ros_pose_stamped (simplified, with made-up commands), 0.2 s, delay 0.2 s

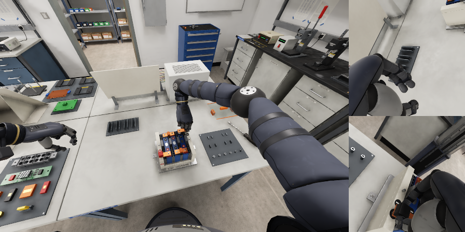R 526 -89 141, -3 1 -100, -99 -17 3, 8, tips 15 30 124, 15 62 125, 7 45 62, -10 43 56, -22 42 50. L 392 401 242, -1 0 -100, -82 57 0, 19, tips 15 -30 124, 24 -64 125, 7 -64 125, -10 -40 66, -22 -39 60. Base. Camera 129 -3 677, 67 -4 -74, -5 -100 0
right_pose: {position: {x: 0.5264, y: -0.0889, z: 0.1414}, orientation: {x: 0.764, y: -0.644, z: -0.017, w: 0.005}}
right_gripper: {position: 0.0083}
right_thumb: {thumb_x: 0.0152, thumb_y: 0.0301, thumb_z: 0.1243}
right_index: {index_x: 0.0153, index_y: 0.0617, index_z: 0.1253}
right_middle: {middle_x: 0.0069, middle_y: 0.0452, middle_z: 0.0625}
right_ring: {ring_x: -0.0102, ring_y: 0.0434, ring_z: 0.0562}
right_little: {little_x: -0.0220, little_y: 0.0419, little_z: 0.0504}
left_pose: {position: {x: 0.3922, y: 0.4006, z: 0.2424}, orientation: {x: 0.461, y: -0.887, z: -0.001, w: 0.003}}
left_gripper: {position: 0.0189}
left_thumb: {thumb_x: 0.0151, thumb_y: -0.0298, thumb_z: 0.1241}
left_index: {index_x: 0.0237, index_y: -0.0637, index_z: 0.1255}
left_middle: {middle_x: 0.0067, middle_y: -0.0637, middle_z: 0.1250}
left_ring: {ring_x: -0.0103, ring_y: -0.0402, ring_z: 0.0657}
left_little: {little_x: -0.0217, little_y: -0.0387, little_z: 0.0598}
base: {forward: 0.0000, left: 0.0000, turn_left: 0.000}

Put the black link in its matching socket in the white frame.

right_pose: {position: {x: 0.5269, y: -0.0894, z: 0.1266}, orientation: {x: 0.762, y: -0.648, z: -0.020, w: 0.003}}
right_gripper: {position: 0.0000}
right_thumb: {thumb_x: 0.0162, thumb_y: 0.0448, thumb_z: 0.1202}
right_index: {index_x: 0.0173, index_y: 0.0479, index_z: 0.1213}
right_middle: {middle_x: 0.0068, middle_y: 0.0453, middle_z: 0.0632}
right_ring: {ring_x: -0.0103, ring_y: 0.0437, ring_z: 0.0561}
right_little: {little_x: -0.0216, little_y: 0.0420, little_z: 0.0503}
left_pose: {position: {x: 0.3923, y: 0.4000, z: 0.2426}, orientation: {x: 0.461, y: -0.887, z: -0.001, w: 0.003}}
left_gripper: {position: 0.0192}
left_thumb: {thumb_x: 0.0153, thumb_y: -0.0298, thumb_z: 0.1241}
left_index: {index_x: 0.0238, index_y: -0.0637, index_z: 0.1249}
left_middle: {middle_x: 0.0066, middle_y: -0.0629, middle_z: 0.1250}
left_ring: {ring_x: -0.0103, ring_y: -0.0401, ring_z: 0.0656}
left_little: {little_x: -0.0214, little_y: -0.0386, little_z: 0.0599}
base: {forward: 0.0001, left: 0.0000, turn_left: 0.000}
